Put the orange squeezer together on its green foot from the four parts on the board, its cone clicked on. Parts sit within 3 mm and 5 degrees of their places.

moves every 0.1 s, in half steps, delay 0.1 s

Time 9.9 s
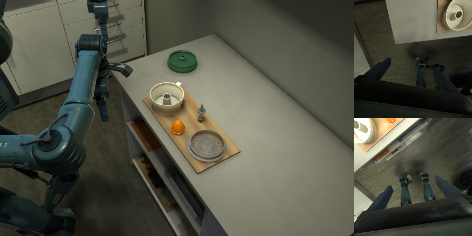C548 R449675420500600500519500402110e444632346 L436667510499600500520501402110e364602530

hold
B501500496
B505501487
B510502474
B515502461
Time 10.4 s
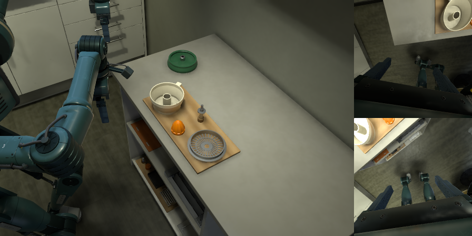C548 R450675418501600500517500401110e444632345 L439667508499600500517501401110e367602530

B519502450
B523503440
B525503432
B527503427
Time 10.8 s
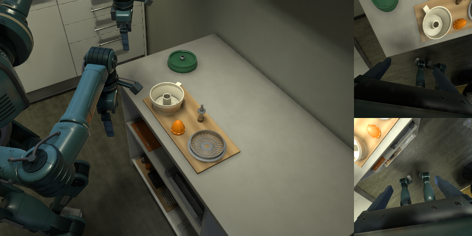C548 R458675403501600500501500400110e441632334 L462667495499600501501501400110e391602528

B529503424
B529503423
B528503425
B527503429
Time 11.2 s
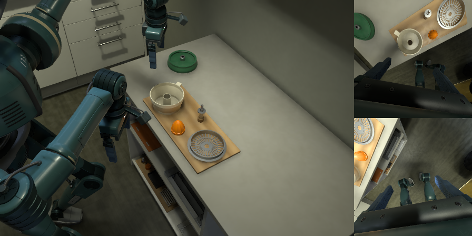C548 R466675381500600500479500402110e433632318 L490667469499600501479501402110e428602518

B525503435
B521502442
B517502452
B513502464
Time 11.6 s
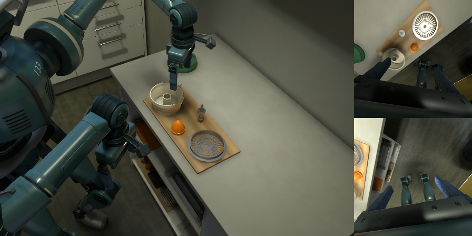C548 R468675362500600500461500408110e423632305 L508667444499600501461501408110e458602502

B509501478
B504501490
hold
hold
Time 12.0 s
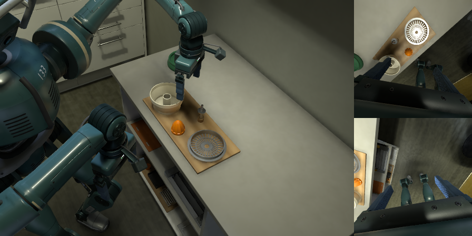C548 R468675355500600500455500411110e419632301 L513667435499600501455501410110e469602494

hold
hold
L495508512500486500460
L487518529498472501460
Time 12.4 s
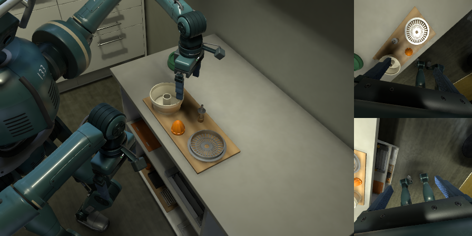C548 R468675356500600500455500410110e419632301 L513667436500600501456501410110e468602495

L480528545498466501460
L477534557500466500461
L476540561500466500500
L474542562500466500500
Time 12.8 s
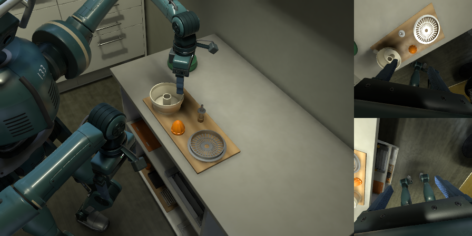C548 R468675356500600500455500410110e419632301 L508673446500600500480500402074e464606503

L474544562500466500500
L474544562501466502500
L473546560501466502500
L475548559502466499500
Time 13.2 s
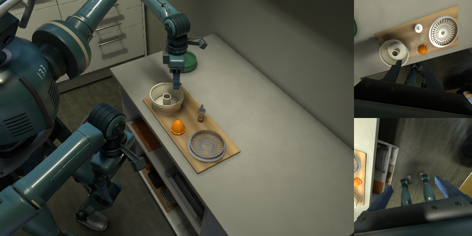C548 R468675356500600500455500410110e419632301 L503683459499600499506499400058e458617516

L476550555502468499500e461542538
L477550550502468499500e457490518
L477552552502468499500
L479556550501466502500
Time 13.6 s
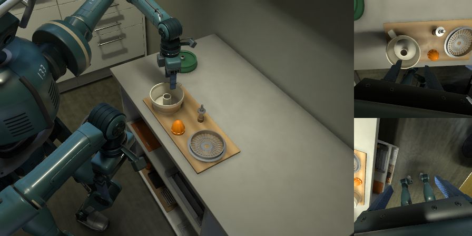C548 R468675356500600500455500410110e419632301 L498694470500600500529500404058e449625525

L484554540501466502500
L489550526500468500500
L494536514500474500500
L498522507502482499500
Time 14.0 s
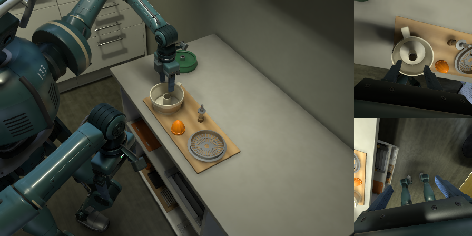C548 R468675356500600500455500410110e419632301 L495705477500600500552500414058e444620525

L501510502
L500504500500498500500
L500500500
hold
hold
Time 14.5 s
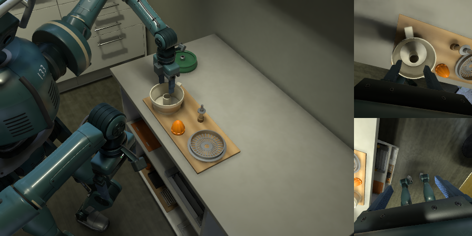C548 R468675356500600500455500410110e419632301 L494707478500600500556500417058e445620525

L504520499
L505542496500500500490
L501558498
L500560500
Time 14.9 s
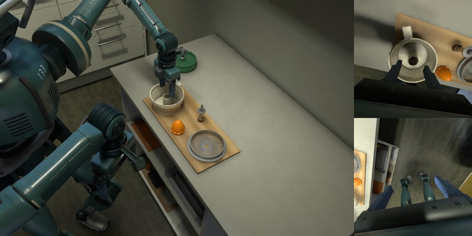C548 R468675356500600500455500410110e419632301 L495712477500600500556500417052e447623525

L500552500
L500540500
L500526500
L500516500
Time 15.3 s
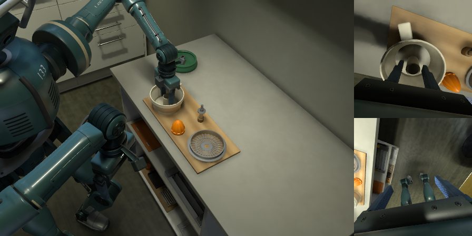C548 R468675356500600500455500410110e419632301 L495723478500600500556500417048e451630525

L500508500
hold
hold
L500500500500500500477
hold
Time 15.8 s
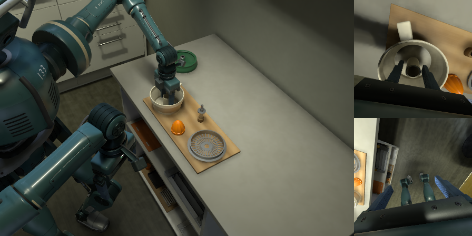C548 R468675356500600500455500410110e419632301 L495724478500600500556500417048e451631526

hold
hold
hold
hold
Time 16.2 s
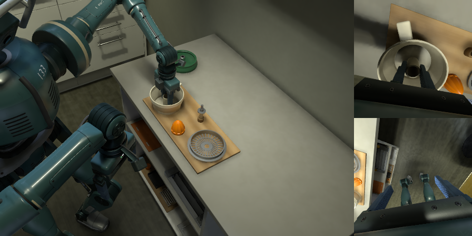C548 R468675356500600500455500410110e419632301 L495724478500600500556500417033e451631526

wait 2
L500486500
L501472504500498500500
L506466529500496500500
L513470561500496500500
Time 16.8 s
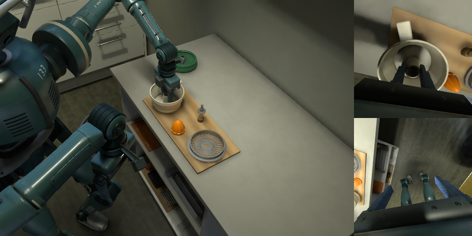C548 R468675356500600500455500410110e419632301 L495721478500600500557500418033e450629525

L518474586500494500500
L522476598502494499500
L521480602502494499500
L521482602500494500500
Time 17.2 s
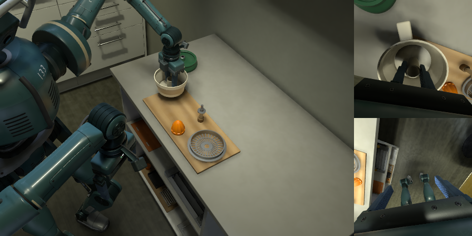C548 R468675356500600500455500410110e419632301 L499715497500600500560500420033e444619525

L521484604500494500500
L521486604502494499500
L521488604502494499500
L521490604502494499500
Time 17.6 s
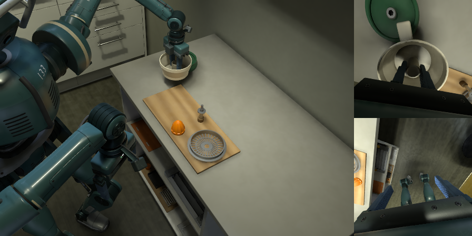C548 R468675356500600500455500410110e419632301 L504712519500600500564500423033e440618526

L521494604502494499500
L518496601500494500500
L516502587500492500500
L513508569502492499500
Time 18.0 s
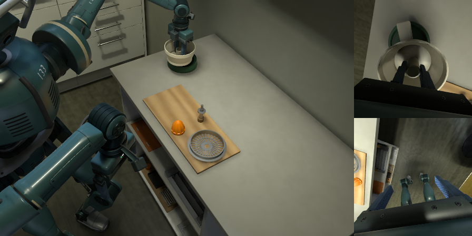C548 R468675356500600500455500410110e419632301 L508711541500600499568500426033e441623527

L511510545
L505510524502498499500
L503506510
L501502502
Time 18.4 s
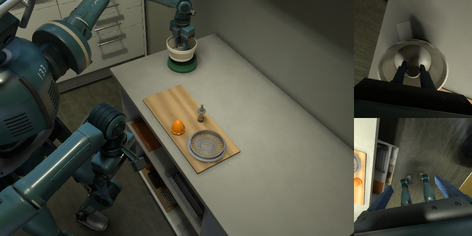C548 R468675356500600500455500410110e419632301 L510713549500600500570500429033e444628528

hold
hold
L500500500
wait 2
L502500499
L506502498498500501500
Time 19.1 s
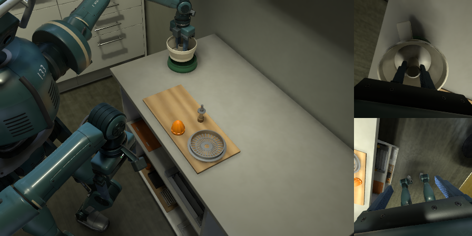C548 R468675356500600500455500410110e419632301 L510713549500600500570500429033e444629528

L510504497
L508506498500496500500
L502508499500490500500
L500510500500488500500
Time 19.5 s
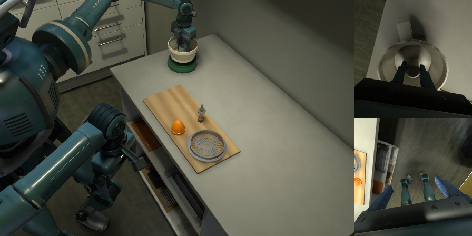C548 R468675356500600500455500410110e419632301 L512715549500600500572500430033e446630528

L500510500500488500500
L500510500500488500500
L500508500500486500500
L500508500500486500500
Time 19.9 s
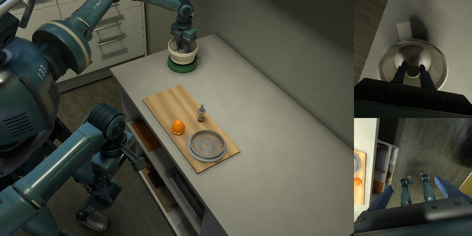C548 R468675356500600500455500410110e419632301 L512717549500600500578500437033e446631528

L500510500500488500500
L500510500500488500500
L500510500500488500500
L500510500500488500500
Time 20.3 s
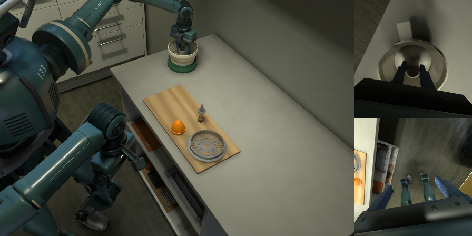C548 R468675356500600500455500410110e419632301 L512719549500600500583500445033e447632528

L500510500500488500500
L500506500500492500500
hold
hold
